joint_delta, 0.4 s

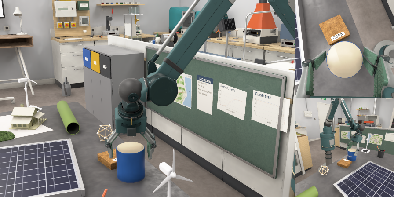R joints 13 42 142 -22 93 -83, 807 -300 95, -14 -36 -92, -93 36 0, 136. Torso joints 168. Camera 1300 788 648, -45 -85 -27, -88 47 -1

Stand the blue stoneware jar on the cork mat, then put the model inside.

R483515511455512514500
